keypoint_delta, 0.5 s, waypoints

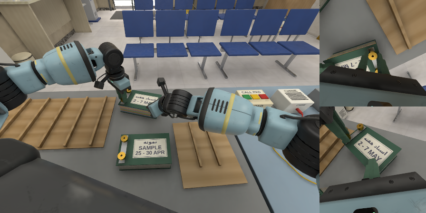R -37 437 401, -48 66 58, 76 -2 65, 0. L -172 429 439, -1 100 0, -70 0 72, 25. Base. Head 18 48. Camera 506, 0 74 67, 100 0 0

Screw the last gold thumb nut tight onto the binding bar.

R500504501499502495506502501 L501501501475500497524500503 B500500500
